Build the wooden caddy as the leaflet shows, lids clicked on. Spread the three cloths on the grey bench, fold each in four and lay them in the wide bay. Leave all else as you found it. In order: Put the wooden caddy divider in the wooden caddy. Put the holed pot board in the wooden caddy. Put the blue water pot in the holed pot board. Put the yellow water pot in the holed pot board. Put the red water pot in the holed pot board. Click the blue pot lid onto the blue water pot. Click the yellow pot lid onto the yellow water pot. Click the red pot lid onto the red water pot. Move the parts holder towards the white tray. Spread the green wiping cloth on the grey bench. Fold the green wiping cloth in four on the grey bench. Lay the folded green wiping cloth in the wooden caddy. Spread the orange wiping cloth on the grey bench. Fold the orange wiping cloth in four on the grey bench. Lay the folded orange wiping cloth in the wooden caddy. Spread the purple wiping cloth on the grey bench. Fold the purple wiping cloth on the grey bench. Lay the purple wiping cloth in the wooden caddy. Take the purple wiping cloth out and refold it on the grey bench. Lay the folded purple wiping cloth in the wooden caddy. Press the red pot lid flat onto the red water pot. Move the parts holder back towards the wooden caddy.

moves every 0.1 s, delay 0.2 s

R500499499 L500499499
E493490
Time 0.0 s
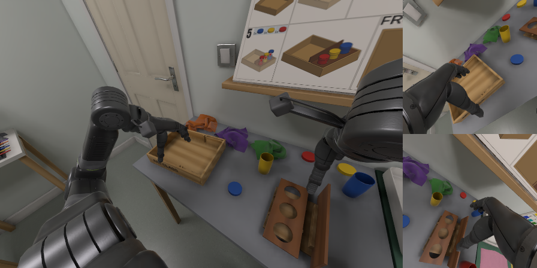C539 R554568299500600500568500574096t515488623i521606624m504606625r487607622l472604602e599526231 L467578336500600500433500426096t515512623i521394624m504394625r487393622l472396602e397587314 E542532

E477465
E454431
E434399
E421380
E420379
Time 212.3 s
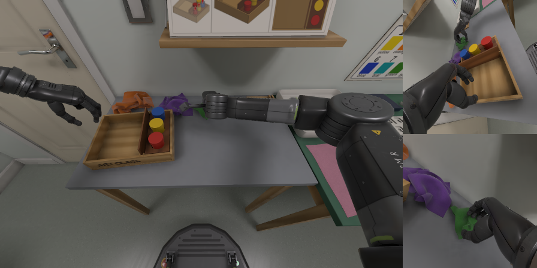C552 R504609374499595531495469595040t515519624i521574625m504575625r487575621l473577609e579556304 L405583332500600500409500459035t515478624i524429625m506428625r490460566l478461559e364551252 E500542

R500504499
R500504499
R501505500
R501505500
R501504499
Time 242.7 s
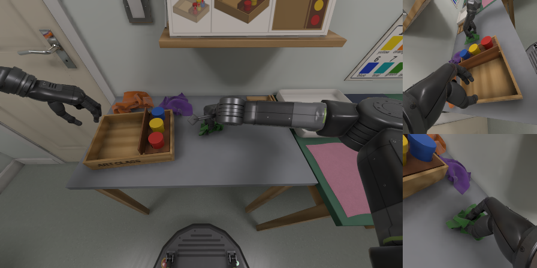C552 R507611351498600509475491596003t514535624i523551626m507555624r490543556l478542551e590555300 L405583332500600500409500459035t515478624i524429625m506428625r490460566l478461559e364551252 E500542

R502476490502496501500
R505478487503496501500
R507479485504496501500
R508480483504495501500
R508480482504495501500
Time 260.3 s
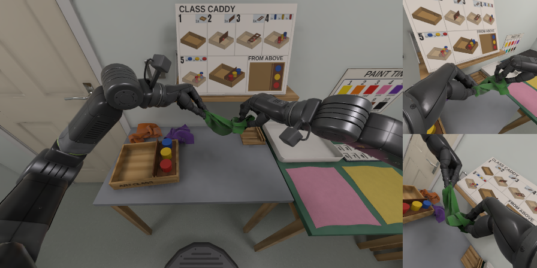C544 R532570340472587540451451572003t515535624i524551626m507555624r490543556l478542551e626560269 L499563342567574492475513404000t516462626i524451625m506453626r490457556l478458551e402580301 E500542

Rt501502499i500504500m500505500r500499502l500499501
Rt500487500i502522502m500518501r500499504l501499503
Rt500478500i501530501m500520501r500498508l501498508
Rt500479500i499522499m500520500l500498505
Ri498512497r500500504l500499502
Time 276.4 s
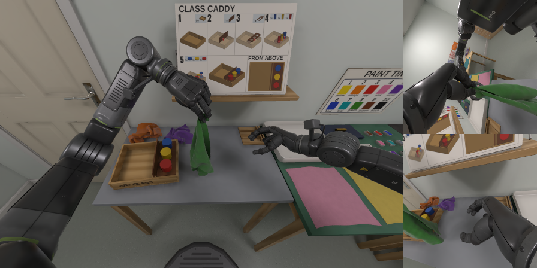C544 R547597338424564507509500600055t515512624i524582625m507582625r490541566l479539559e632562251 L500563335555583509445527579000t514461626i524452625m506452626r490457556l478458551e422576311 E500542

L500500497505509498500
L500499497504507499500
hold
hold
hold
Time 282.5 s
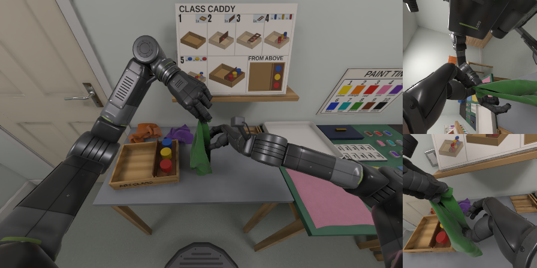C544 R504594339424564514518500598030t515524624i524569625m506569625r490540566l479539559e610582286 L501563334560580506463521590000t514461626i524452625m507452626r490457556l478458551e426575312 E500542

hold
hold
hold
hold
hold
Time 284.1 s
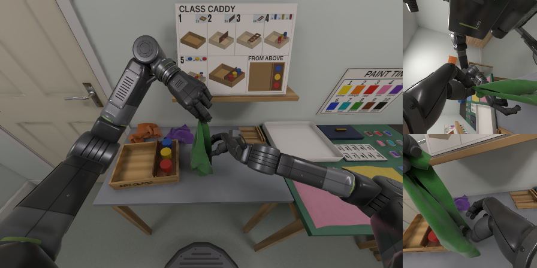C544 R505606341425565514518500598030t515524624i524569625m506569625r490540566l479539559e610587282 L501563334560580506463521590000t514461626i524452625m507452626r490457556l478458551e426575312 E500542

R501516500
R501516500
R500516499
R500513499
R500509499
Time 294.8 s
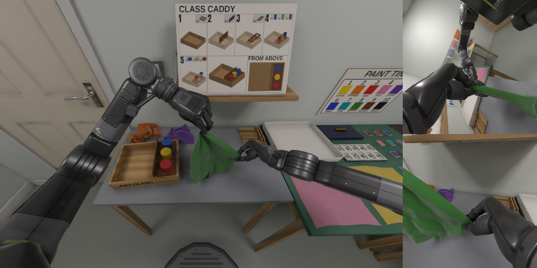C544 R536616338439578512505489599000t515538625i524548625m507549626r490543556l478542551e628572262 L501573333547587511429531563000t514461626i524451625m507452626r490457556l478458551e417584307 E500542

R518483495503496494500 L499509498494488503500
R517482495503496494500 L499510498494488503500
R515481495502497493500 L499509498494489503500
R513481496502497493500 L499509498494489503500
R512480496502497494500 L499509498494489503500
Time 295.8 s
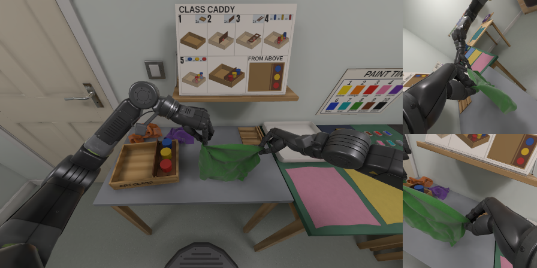C544 R553598334457589511489482598000t515538625i524548625m507549626r490543556l478542551e633558249 L501584332534594508408532522000t515461626i524451625m507452626r490457556l478458551e409588302 E500542

R502481496502497495500 L499507499495491502500
R501482496502498495500 L499506498496492502500
R500483496502498495500 L499506499496492502500
R499485496502498496500 L499506499496493502500
R498486497501498497500 L498505499497494501500
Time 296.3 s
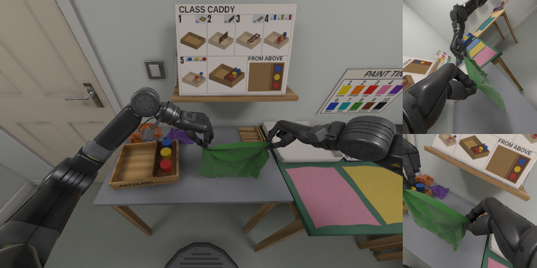C544 R556589332465593513483480596000t515538625i524548625m507549626r490543556l478542551e634556247 L501588331529596505404528504000t515460626i524450626m507452626r490457556l478458551e407589300 E500542

R498488497501498497500 L498504499498495501500
R499491498 L498502499498497501500
hold
hold
hold
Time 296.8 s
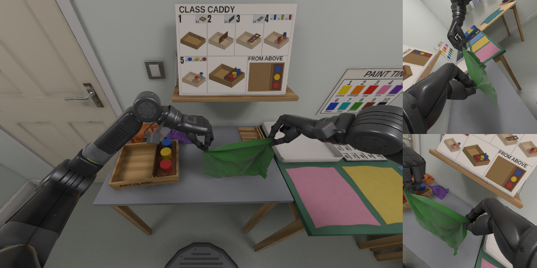C544 R556583331470594514479479595000t515538625i524549625m507549626r490543556l478542551e634555248 L501591331526597502404526493000t515460626i524450626m507452626r490457556l478458551e406590299 E500542

hold
hold
hold
hold
hold
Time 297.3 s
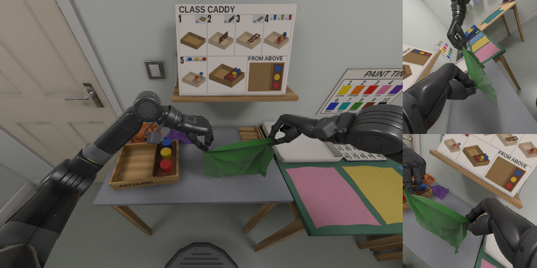C544 R556583331470594514478479595000t515538625i524549625m507549626r490543556l478542551e634555248 L501591331526597502404526492000t515460626i524450626m507452626r490457556l478458551e406590300 E500542

hold
hold
hold
hold
hold
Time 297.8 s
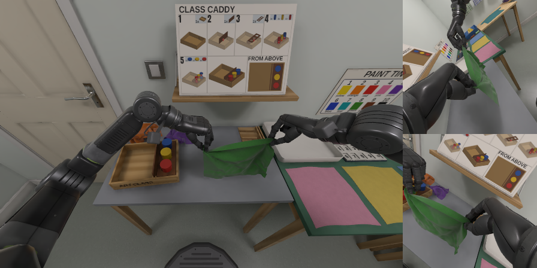C544 R556583331470594514478479595000t515538625i524549625m507549626r490543556l478542551e634555248 L501591331526597502404526492000t515460626i524450626m507452626r490457556l478458551e406590300 E500542

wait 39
R498503499 L497503498501499500500
R497507498500500499500 L497507497
R496510497 L496510496500499500500
R496510496 L496511495500499500500
R497511496500500499500 L496512494500499500500
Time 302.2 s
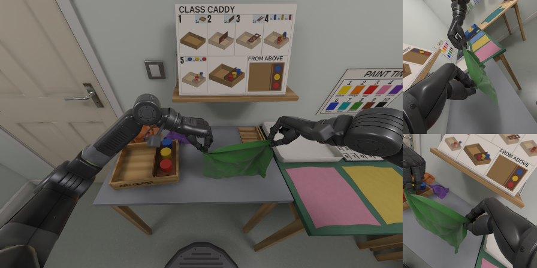C544 R556585330471595514478479595000t515538625i524549625m507549626r490543556l478542551e633555248 L501593330526597503404526491000t515460626i524450626m507452626r490457556l478458551e405591299 E500542

R497512496 L496513494500499500500
R496512496501501499500 L496513494500498500500
R496513496501501499500 L496514494
R496514495 L496514494500498500500
R495515495500500499500 L496515494500498500500
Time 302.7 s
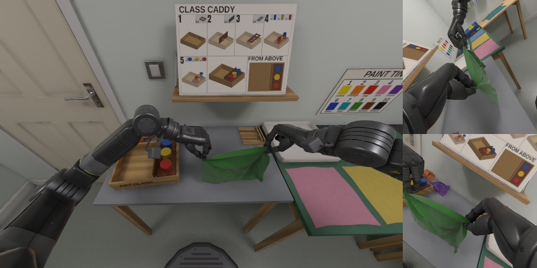C544 R554592329472595515479479595000t515538625i524549625m507549626r490543556l478542551e634556248 L499600328526597504404526488000t515460626i524450626m507452626r490457556l478458551e403595295 E500542

R495516495500500498500 L495516494500498500500
R495516496500500498500 L496517493500498500500
R496515498 L496516497500498500500
R497515502501500498500e500502505 L497516500500498500500
R499515508e499501508 L498515506500498500500
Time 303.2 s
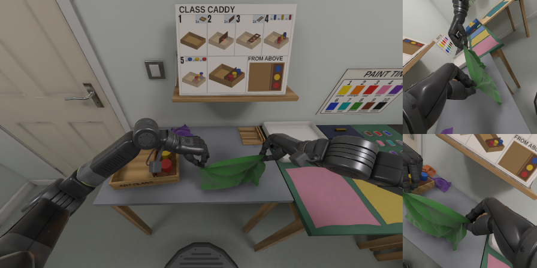C544 R553600327475596515478479595000t515538625i524549625m507549626r490543556l478542551e633558248 L498608325526597504405526485000t515460626i524450626m507452626r490457556l478458551e400599289 E500542

R499515512502499498500e498503510 L500514509
R499515513502499498500e497508510 L500514512500498500500
R499515513502499498500e496508511 L500515512
R500515514502500498500 L499515512501498500500
R500515514502500498500 L500515512
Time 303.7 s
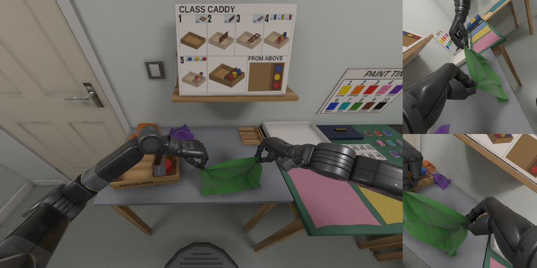C544 R552609331478596517477478595000t515538625i524549625m507549626r490543556l478542551e632560253 L498616329525597505405526481000t515460626i524450626m507452626r490457556l478458551e400602287 E500542

R499516514501499498500 L500515512500498500500
R500515515502499498500 L500515513500498500500
R500515516 L500513513500498500500
R500514516502500499500 L500512514
R500513516 L500511514500499500500
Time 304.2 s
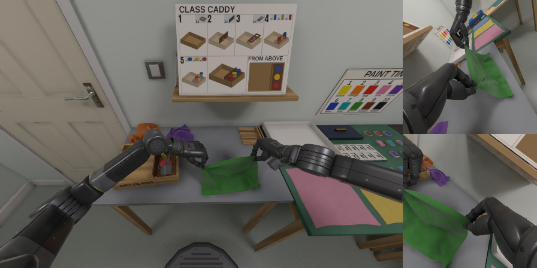C544 R553616339480596519475476594000t515538625i524549625m507549626r490543556l478542551e630564259 L498624335525597506406526479000t515460626i524450626m507452626r490457556l478458551e402604286 E500542

R500513516502500499500 L500511515501498500500
R500513516 L500511515
R500513516502500498500 L500511514500499500500
R500513516 L500510514500499500500
R500513516502499499500 L500511514500498500500
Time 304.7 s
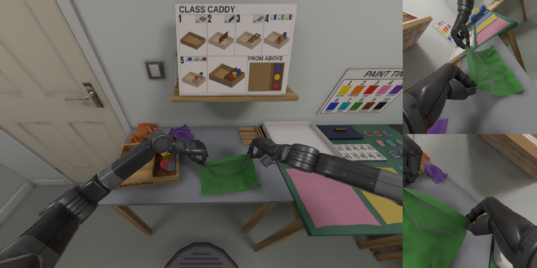C544 R553625348482596522475474593000t515538625i524549625m507549626r490543556l478542551e627569264 L499631343525597507406526476000t515460626i524450626m507452626r490457556l478458551e406606287 E500542

R500513515 L500511513
R500513515502500499500 L500510513501499500500
R500512515 L500510513501498500500
R500512515502500499500 L500510513
R500511514 L500510513500499500500
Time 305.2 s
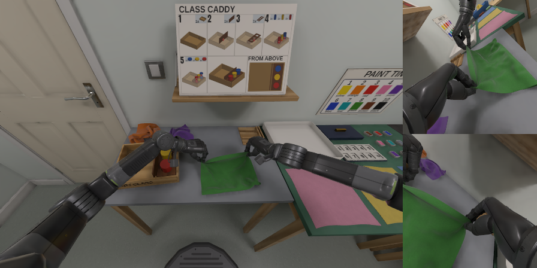C544 R554632357484596524473472592000t515538625i524548625m507549626r490543556l478542551e624573269 L499637351524597507407526474000t515460626i524450626m507452626r490457556l478458551e410607289 E500542

R500511514502500498500 L500508513500499500500
R500509515 L501506513500498499500
R500508515502500499500 L500504513
R501507514502501499500 L500504513501498500500
R500507513502501498500 L500504512
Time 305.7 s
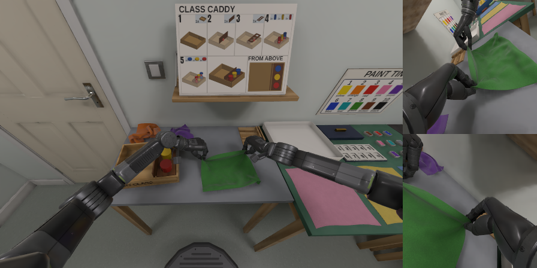C544 R554638364485595526472471592000t515538625i524548625m507549626r490543556l478542551e620577274 L500642357525597507408526472000t515460626i524450626m507452626r490457556l478458551e415607291 E500542

R500507513502501498500 L500504511
R499506513502501499500 L500503512500499500500
R500506512502501499500 L500503511500498500500
R500505512502500499500 L501502510
R500505511502500499500 L501502509
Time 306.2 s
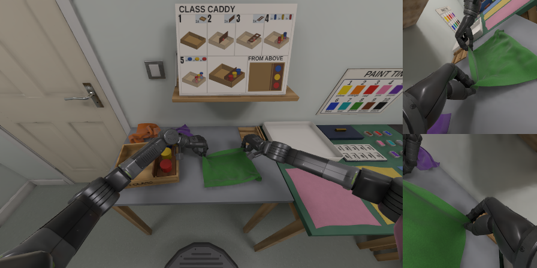C544 R555643372488595529473468591000t515538625i524548625m507549626r490543556l478542551e616581278 L500645365524597508408526470000t515460626i524450626m507452626r490457556l478458551e419606294 E500542

R500505510502500499500 L500502509501499500500
R500504508502501499500 L499503508
R500503507 L500502507500499500500
R499502504 L500500504500499500500
L499499501
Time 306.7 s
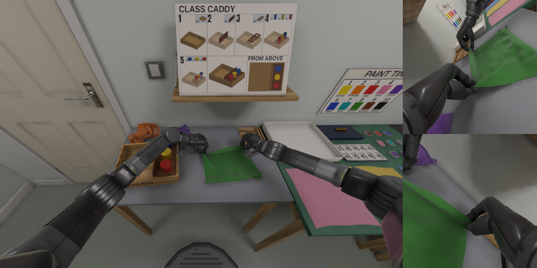C544 R555646378490594532473466590000t515538625i524548625m507549626r490543556l478542551e613584281 L501647370524597509409526468000t515460626i524450626m507452626r490457556l478458551e423605296 E500542

hold
hold
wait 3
R499494496 L499495496
R499489492499500500500 L499491493500501500500
R499486490499500501500 L499489491500502500500
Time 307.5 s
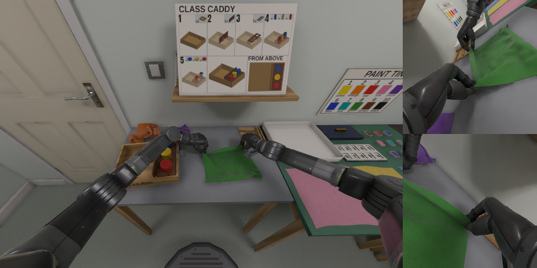C544 R555647379490594533473466590000t515538625i524548625m507549626r490543556l478542551e612585282 L501647371524597509409526468000t515460626i524450626m507452626r490457556l478458551e424605296 E500542

R499486489498499501500 L498488490500502500500
R499485489498499502500 L499487490500502499500
R499483488498500502500 L499486489499503499500
R498484486498500502500 L499485488499503500500
R499482486498499502500 L498484488500503500500
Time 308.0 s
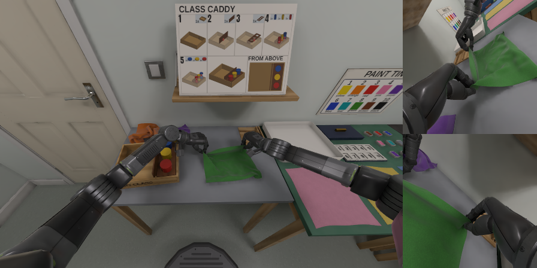C544 R555640374487595530473468591000t515538625i524548625m507549626r490543556l478542551e615580279 L501641366525597509408526470000t515460626i524450626m507452626r490457556l478458551e421605295 E500542

R499481486498499502500 L498484487500503500500
R498480485498500502500 L498484487500503500500e489495500
R498479484497500502500 L499483486500503500500
R499479484497499502500 L498482486500503500500
R499478483497499502500 L498481485499503499500
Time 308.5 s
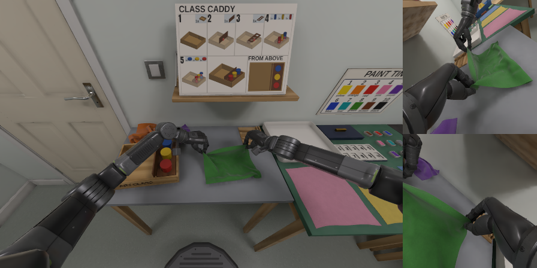C544 R555632368484595527474470592000t515538625i524548625m507549626r490543556l478542551e620575275 L500634361525597507407526475000t515460626i524450626m507452626r490457556l478458551e416603295 E500542

R499478483497500502500 L498481485499503499500
R498477483497500502500 L498481484500503500500
R498477482497499502500 L499480484500503500500
R498476482497499503500 L498480484500504500500
R499477481497499503500 L498480484499504500500
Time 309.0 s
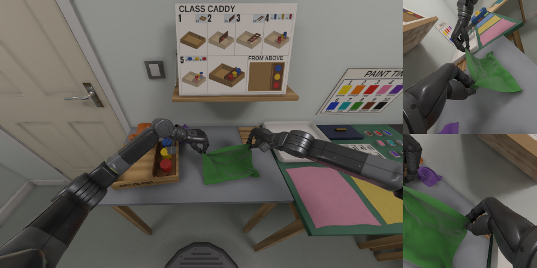C544 R554620358480596522475474593000t515538625i524548625m507549626r490543556l478542551e625568270 L500624352525597506405526480000t515460626i524450626m507452626r490457556l478458551e411601294 E500542

R499477480496499505500 L498481482500504499500
R499479478495499506500 L498482481500504498500
R499479478494498507500 L497482480500504498500
R499479477494498507500 L497481480500504498500
R499479478494499508500 L497481480500504498500
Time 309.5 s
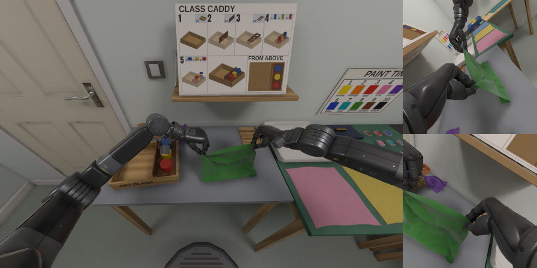C544 R553609348472595515475478594000t515538625i524548625m507549626r490543556l478542551e629563263 L499615344527596504405527487000t515460626i524450626m507452626r490457556l478458551e407599294 E500542

R499480478494499508500 L497482480500504498500
R499480478494498507500 L497482480500504498500
R499480478494498507500 L497482479499504498500
R499480478495498507500 L497482480500504498500
R499480478495499507500 L497482481500504498500
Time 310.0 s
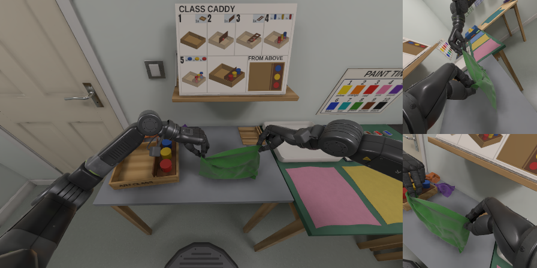C544 R553600337460592505475484596000t515538625i524548625m507549626r490543556l478542551e632558254 L499606335530595502405530493000t515460626i524450626m507452626r490457556l478458551e403598293 E500542

R499480479494499507500 L497482481500504498500
R499481479494498507500 L497483480500505498500
R499487478495499507500 L497489479500506498500
R500494476495500507500 L497494477499507497500
R500498475495501506500 L497498475499508497500
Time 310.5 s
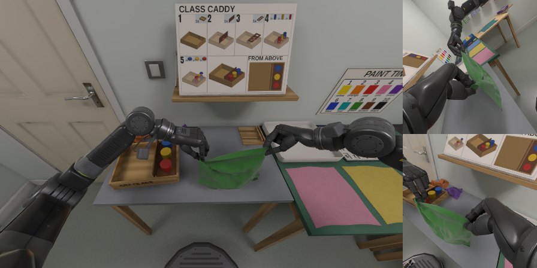C544 R552590326449586495475490596000t515538625i524548625m507549626r490543556l478542551e634555245 L498597325534594500406534499000t515460626i524450626m507452626r490457556l478458551e400596292 E500542

R500499475495501506500 L497499475499508497500
R500500476496500506500 L498500476500508498500
R500500477496500506500 L498500477500508498500
R500500478496501506500 L498500477499508498500
R500500479496501505500 L497500479499507498500
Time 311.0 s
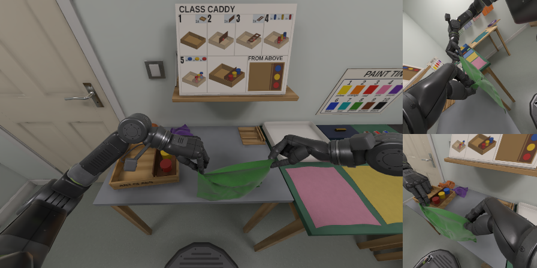C544 R552589312439578489476495597000t515539625i525549625m507549626r490543556l478542551e635552233 L497596311538592495409538513000t515460626i524450626m507452626r490457556l478458551e398598289 E500542

R500500480496501505500 L497500480499507498500
R500501482496500504500e498499480 L497501482500506498500
R500505486497500503500e498501485 L498505486500504498500
R500509490 L498509490
R500511493 L498511493
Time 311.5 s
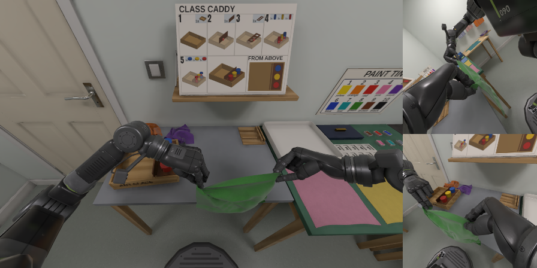C544 R551589301432572485477500597000t515539625i525549625m507549626r490543556l478542551e634550221 L497596300540591490412542523000t515460626i524449626m507452626r490457556l478458551e397600286 E500542

R500512495500500500500 L498512494499501500500
R500507498 L498508497
hold
hold
R501500502
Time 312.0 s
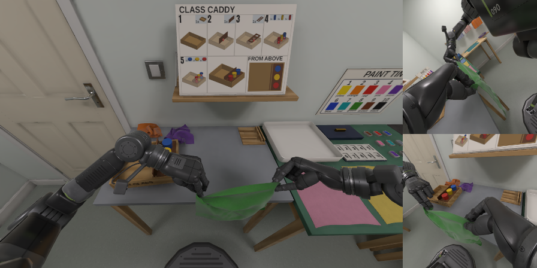C544 R551594298431571484477500597000t515539625i525549625m507549626r490543556l478542551e633550218 L497601297541590488413543524000t515460626i524449626m507452626r490457556l478458551e395603282 E500542

hold
hold
hold
hold
hold
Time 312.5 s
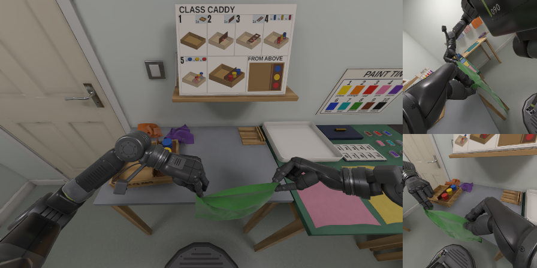C544 R551594298431571484477500597000t515539625i525549625m507549626r490543556l478542551e633550218 L497601297541590488413543524000t515460626i524449626m507452626r490457556l478458551e395603282 E500542

hold
hold
hold
hold
hold
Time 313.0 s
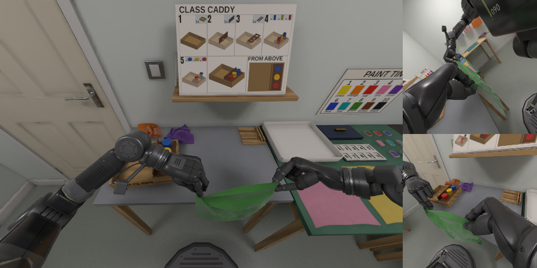C544 R551594297431571484477500597000t515539625i525549625m507549626r490543556l478542551e633550218 L497601297541590488413543524000t515460626i524449626m507452626r490457556l478458551e395603282 E500542

hold
hold
hold
hold
hold
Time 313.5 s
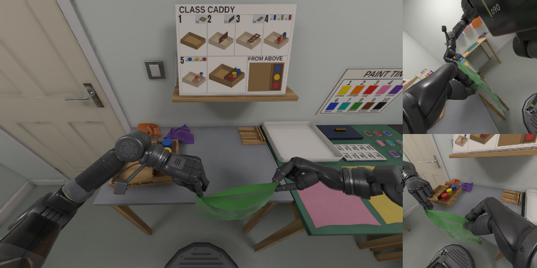C544 R551594298431571484477500597000t515539625i525549625m507549626r490543556l478542551e633550218 L497601297541590488413543524000t515460626i524449626m507452626r490457556l478458551e395603282 E500542

hold
hold
hold
hold
hold
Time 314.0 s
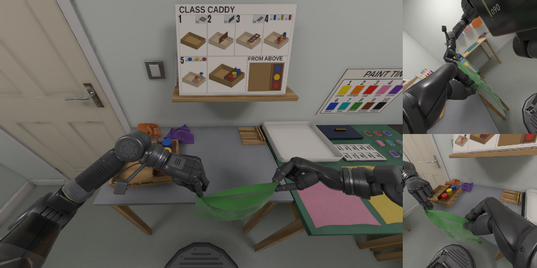C544 R551594298431571484477500597000t515539625i525549625m507549626r490543556l478542551e633550218 L497601297541590488413543524000t515460626i524449626m507452626r490457556l478458551e395603282 E500542

R501504502 L498504501
R500508501500501499500 L498508501
R500510501500502499500 L499511500500499500500
R500511501500502499500 L499512500
R500512501500502499500 L498513500
R500513501500502499500 L498514501501499501500
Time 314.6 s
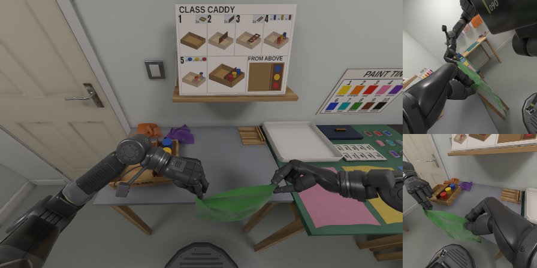C544 R551596297432571485478500598000t515539625i525549625m507549626r490543556l478542551e633550218 L497603297541590488413543523000t515460626i524450626m507452626r490457556l478458551e395604280 E500542

R500514501500502499500 L499514501
R500515501500502498500 L499515500
R500515500500502498500 L499516500500499500500
R499515500501502498500 L499517500
R499517500501502499500 L499518500500499500500
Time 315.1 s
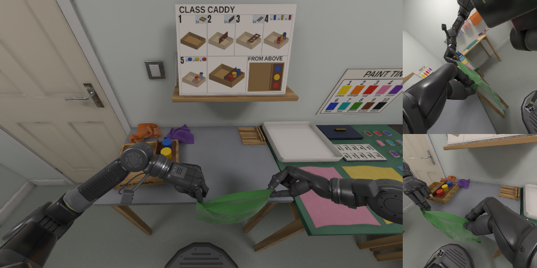C544 R551604297433573487482500598000t515539625i525549625m507549627r490543556l478542551e633549220 L497611297541591490412542522000t515460626i524450626m507452626r490457556l478458551e394607276 E500542

R499517501500502499500 L499517501
R500515506501502497500 L499515505500498501500
R500513511502501496500 L499513509500497502500
R499512514503500495500 L499511512501496502500
R499512515503500495500 L499510513501496502500
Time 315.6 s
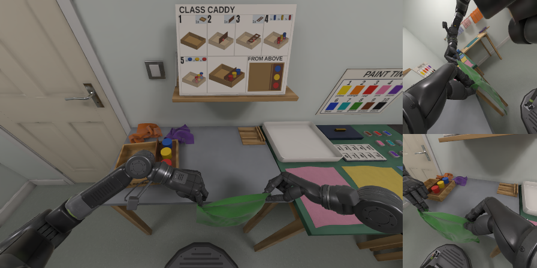C544 R551612298434575490485500599000t515539625i525549625m507549627r490543556l478542551e634549223 L497619297541591491411542521000t515460626i524450626m507452626r490457556l478458551e394609273 E500542

R499512515504501495500 L499510514500495502500
R500512516504501495500 L499511514500495502500
R500512516504500495500 L499511514500495502500
R499512516504500495500 L499511514501496502500
R499512516503501495500 L499511514501496502500
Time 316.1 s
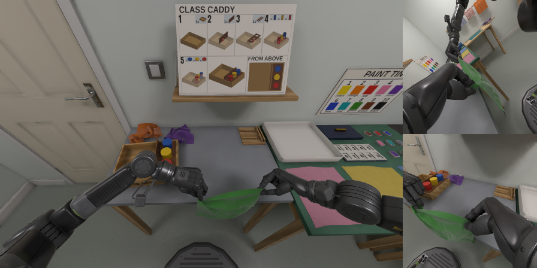C544 R551619305441580495486495599000t515539625i525549625m507549626r490543556l478542551e635554232 L497625303538592494409538514000t515460626i524450626m507452626r490457556l478458551e395610272 E500542

R499512516503501495500 L499511514501495502500
R500512517504500494500 L499510515500495502500
R500511518504500494500 L499509516500495502500
R500509519504500495500 L500507517500496502500
R500508520504500495500 L500507518500496502500
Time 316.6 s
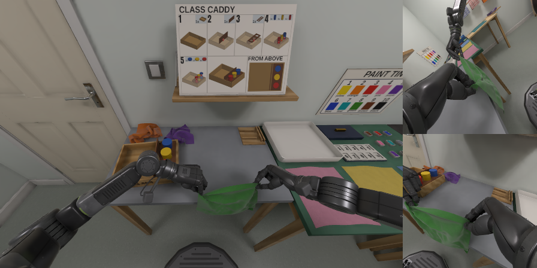C544 R551626315449586501485490598000t515539625i525549625m507549626r490543556l478542551e634558242 L497631312534594498406534505000t515460626i524450626m507452626r490457556l478458551e396611273 E500542

R500508520504500495500 L500507519500496502500
R500508520503500495500 L500506519500496502500
R500508520503500495500 L500506518501496501500
R500508520504500495500 L500506518501496501500
R500508519504500495500e495505517 L501506518500496501500
